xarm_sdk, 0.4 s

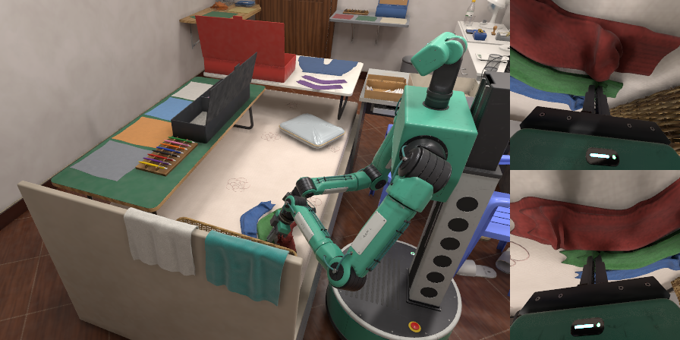R 547 -17 24, 47 -7 -88, 17 99 1, 3. L 555 160 25, 44 18 -88, -39 92 -1, 3. Base. Camera 264 1228 1150, 26 -78 -57, -95 -32 0
right.set_servo_cartesian([546.5, -16.5, 23.9, 179.2, 28.2, 170.0])
right.set_gripper_position(26)
left.set_servo_cartesian([555.0, 160.1, 24.6, -179.3, 28.3, -156.7])
left.set_gripper_position(24)
base.move(0.0, 0.0, 0.0)

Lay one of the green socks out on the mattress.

right.set_servo_cartesian([545.9, -19.5, 23.6, 179.2, 28.2, 170.0])
right.set_gripper_position(28)
left.set_servo_cartesian([556.1, 161.6, 24.1, -179.3, 28.3, -156.7])
left.set_gripper_position(27)
